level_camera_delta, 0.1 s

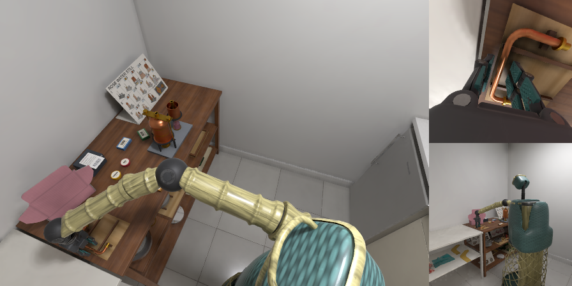R -584 1060 258, 0 100 0, 36 0 93, 36. Base. Camera 1091, -1 78 62, 100 1 0

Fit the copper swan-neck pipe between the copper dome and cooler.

R500500499500500500464 B500500500
